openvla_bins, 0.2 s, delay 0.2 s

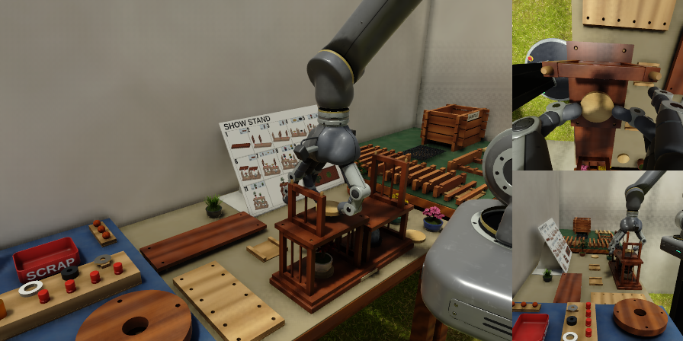R 153 73 783, 3 94 35, -62 -26 74, 47, tips 0 -37 159, 30 95 177, 0 33 160, -30 95 176. Base. Camera 524, -3 -94 -35

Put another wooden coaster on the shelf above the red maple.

128 132 130 128 128 128 54 128 128 128 128 128 128 128 128 128 128 128 128 128 128 128
